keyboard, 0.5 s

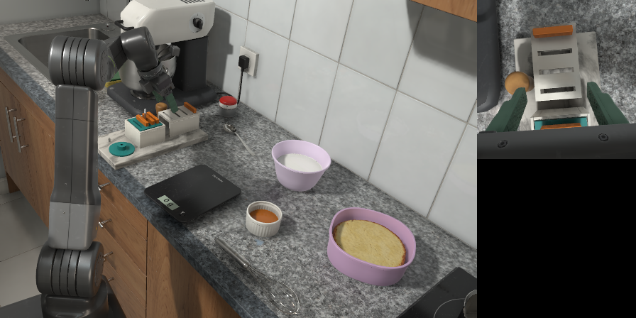R -143 685 1323, 33 91 27, 65 0 -76, 72. Base. Camera 808, 6 55 84, 99 -11 0

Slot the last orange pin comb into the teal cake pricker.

> d55 w47 q1
